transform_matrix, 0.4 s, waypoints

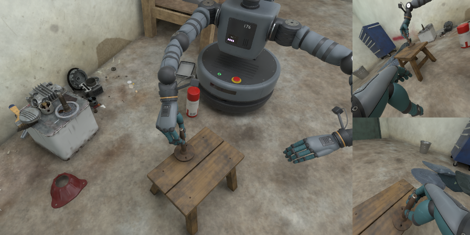R 665 9 310, -5 43 -90, 99 12 0, 11, tips 16 31 124, 23 57 125, 7 56 125, -10 43 56, -22 42 51. L 435 393 204, 10 -32 -94, -63 71 -30, 84, tips 15 3 125, 22 -96 126, 4 -97 126, -12 -97 121, -28 -96 107. Camera 1088 224 972, -57 -32 -76, -49 87 0
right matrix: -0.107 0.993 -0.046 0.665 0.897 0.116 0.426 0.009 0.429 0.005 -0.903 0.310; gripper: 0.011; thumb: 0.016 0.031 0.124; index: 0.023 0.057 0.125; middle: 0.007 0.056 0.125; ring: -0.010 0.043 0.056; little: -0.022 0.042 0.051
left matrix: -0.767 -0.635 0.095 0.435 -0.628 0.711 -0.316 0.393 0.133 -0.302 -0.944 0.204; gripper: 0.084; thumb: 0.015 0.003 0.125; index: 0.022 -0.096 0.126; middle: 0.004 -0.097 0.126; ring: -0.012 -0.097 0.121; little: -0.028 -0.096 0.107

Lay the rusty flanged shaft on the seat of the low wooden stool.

right matrix: -0.298 0.949 0.103 0.657 0.953 0.289 0.095 0.050 0.060 0.126 -0.990 0.310; gripper: 0.000; thumb: 0.019 0.054 0.116; index: 0.021 0.045 0.120; middle: 0.006 0.047 0.121; ring: -0.010 0.043 0.055; little: -0.021 0.042 0.051
left matrix: -0.767 -0.635 0.094 0.435 -0.628 0.712 -0.315 0.393 0.133 -0.301 -0.944 0.203; index: 0.021 -0.096 0.126; little: -0.028 -0.098 0.106
